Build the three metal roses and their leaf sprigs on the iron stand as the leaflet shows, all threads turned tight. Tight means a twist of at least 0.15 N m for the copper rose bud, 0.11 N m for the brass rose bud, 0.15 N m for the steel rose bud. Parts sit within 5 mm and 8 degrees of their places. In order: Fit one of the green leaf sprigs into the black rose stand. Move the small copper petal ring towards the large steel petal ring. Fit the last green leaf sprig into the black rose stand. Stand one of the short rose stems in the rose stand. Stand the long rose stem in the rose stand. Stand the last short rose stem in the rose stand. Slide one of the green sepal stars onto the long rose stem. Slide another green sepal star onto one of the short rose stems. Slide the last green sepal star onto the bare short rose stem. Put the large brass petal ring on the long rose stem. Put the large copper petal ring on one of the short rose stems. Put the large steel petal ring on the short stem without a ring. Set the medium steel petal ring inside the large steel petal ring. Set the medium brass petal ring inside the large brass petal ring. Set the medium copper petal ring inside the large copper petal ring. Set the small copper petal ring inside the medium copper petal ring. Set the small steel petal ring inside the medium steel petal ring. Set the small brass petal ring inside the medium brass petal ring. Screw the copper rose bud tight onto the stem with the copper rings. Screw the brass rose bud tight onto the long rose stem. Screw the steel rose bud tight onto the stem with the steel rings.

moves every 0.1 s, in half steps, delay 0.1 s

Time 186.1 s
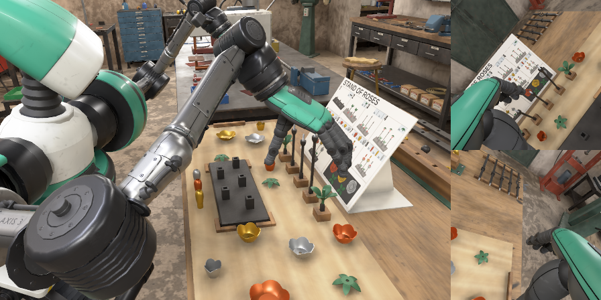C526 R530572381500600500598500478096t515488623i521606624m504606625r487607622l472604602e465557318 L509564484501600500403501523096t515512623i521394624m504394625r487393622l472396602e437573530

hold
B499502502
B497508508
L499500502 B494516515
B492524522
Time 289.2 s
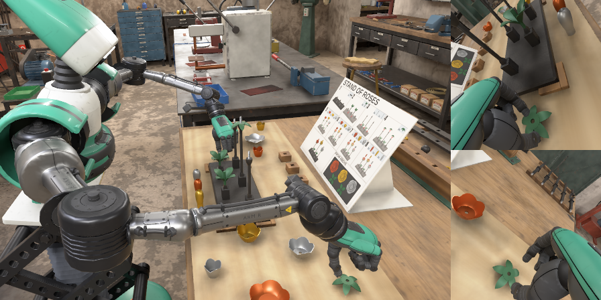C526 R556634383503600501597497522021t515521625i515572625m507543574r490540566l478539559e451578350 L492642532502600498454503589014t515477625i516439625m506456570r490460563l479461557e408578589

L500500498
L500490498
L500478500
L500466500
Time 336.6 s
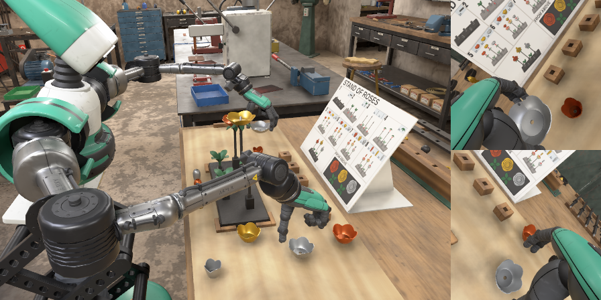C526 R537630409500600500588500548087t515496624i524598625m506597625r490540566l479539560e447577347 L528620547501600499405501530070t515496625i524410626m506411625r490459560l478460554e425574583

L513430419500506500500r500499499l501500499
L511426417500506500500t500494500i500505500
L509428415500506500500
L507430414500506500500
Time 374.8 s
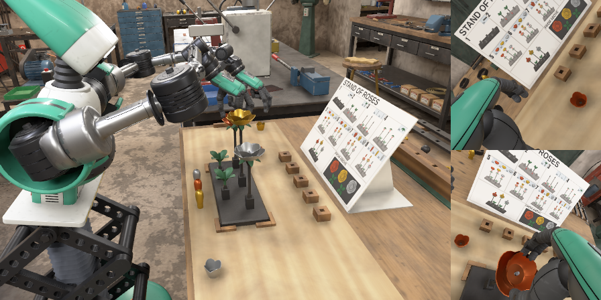C526 R502596506500600503599501486051t515513624i524579625m506579625r490541559l479541554e474552422 L520608558501600499404501529087t515504624i524402625m506402625r490460566l479461560e417571587

Rt500499500i500499500m500499500 L505534458500516500500t500488500i500512500m500512500
Ri500501500m500501500 L509552439500522500500t500488500i500512500m500512500
R500496500t500499500i500502500m500502500 L509558433500524498500t500488500i500512500m500512500
R498480500t500498500i500503500m500503500 L507558432500524498500t500497500i500502500m500502500
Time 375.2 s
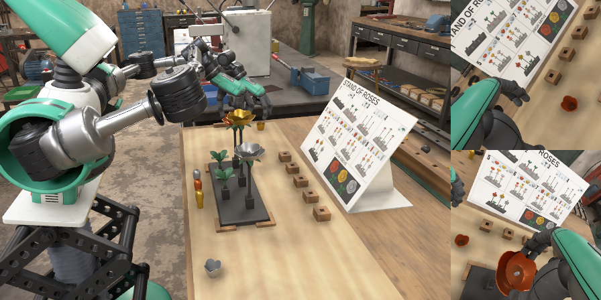C526 R502596506500600503599501486054t515512624i524580625m506580625r490541559l479541554e474552422 L522616549501600499408501540062t515492624i524415625m506414625r490460566l479461560e421574585

R498458498500498500500t500497500i500503500m500503500 L507550438500522500500t501485499i500507500m500507499r500500498l500500498
R496436496500486500500t500496500i500504500m500504500r500500502l500500502 L505540450500518500500t500497500i500504500m500504500r500500501l500499500
R495420491500472500500t500498500m500504500r500498503 L504530462500512500500t500498500i500504500m500505500r500500501l500500501
R490414483500464498500r500498503e492464465 L502516478500506498500t500491499i500506500m500505500r500500499l501500500
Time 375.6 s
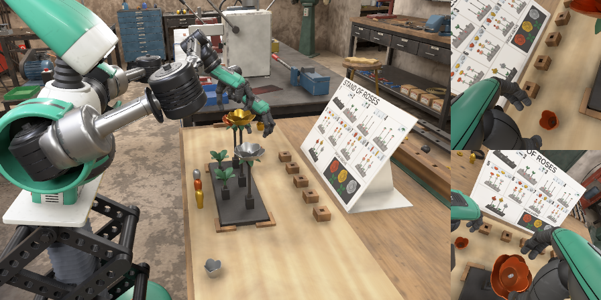C526 R502586506499600503600501493061t515508624i524584625m506584625r490541561l478540555e474548419 L523626537501600500415501553046t516483624i524422625m506422625r490460566l479461559e426577583

R483416472500464498500r500499503l500500502 Lt499500500i500501500m500501500r500500499l501500500
R476430459498464500500 Li500499500r500500501
R472448447498464500500r500500502l500500502 Lr500500501l500500501
R469470432500464500500r500500502 L500500500
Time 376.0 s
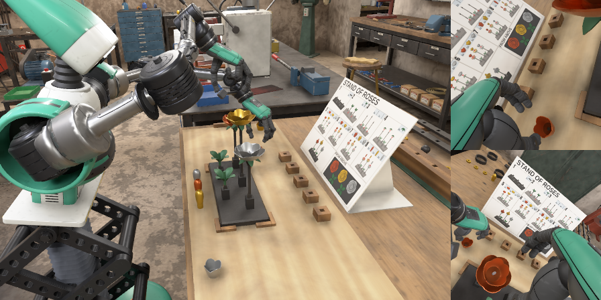C526 R498571499499600502598500519063t515508624i524585625m506586625r490540564l478540557e473544408 L524627535502600500416501554044t515482624i524424625m506423625r490460566l479461559e427577583

R467490420500464500500 L500500500t500501500
R465508414500462502500r500501501l501499502
R467520412498460502500e488542390
R471532412498460502500l500499501e480546393
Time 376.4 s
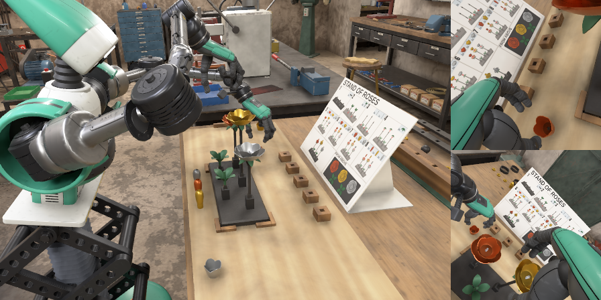C526 R492569483499600502590500544063t515508624i524585625m506586625r490540566l479540559e472550386 L524627535501600500416501554045t515483624i524423625m506423625r490460566l479461560e427577583

R473538415498460500500e471552398
R477544417498460502500e465558402
R481546417500460502500e452556404 Le500494500
R483552418500460502500
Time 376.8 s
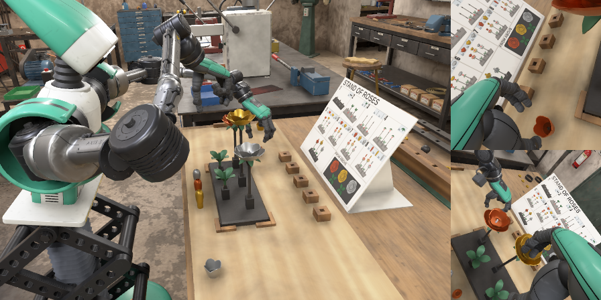C526 R487577465499600501574500568063t515508624i524585625m506586625r490540566l478539560e465561365 L524627535502600500416501554045t515483624i524423625m506423625r490460566l479461560e427577583

R485552420498460500500
R487554420498460500500
R489554420498460500500
R491554420500460502500
